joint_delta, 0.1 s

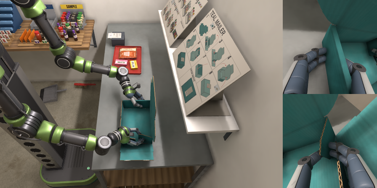R joints 9 -8 80 85 -50 26, 566 -186 851, 81 6 -58, -12 -95 -27, 0, tips 0 -10 146, 12 5 145, -12 5 144. L joints -2 4 70 77 -67 34, 581 44 855, 62 -43 -65, -30 -90 31, 12, tips 0 13 142, 12 -17 146, -12 -16 145. Torso joints 737. Base. Camera 517 -656 1806, 6 64 -77, 100 -6 2

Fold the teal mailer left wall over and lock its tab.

R507508472522484471500t500528483i500482490m500481491 L507503483515487469506t500499500i500493499m500493500 T499 B500500500
